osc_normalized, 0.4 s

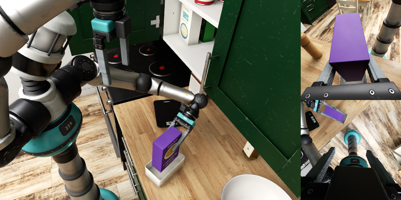R 274 48 1547, 0 0 -100, 0 -100 0, 80. L 386 199 1099, -30 -81 -51, -94 34 0, 54. Camera 525 -325 1862, -29 67 -69, 92 40 1

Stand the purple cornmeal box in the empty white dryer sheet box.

[0.000, 0.000, 0.000, 0.000, 0.000, 0.000, -1.00, 0.001, -0.002, -0.265, 0.004, 0.001, -0.011, -0.21]
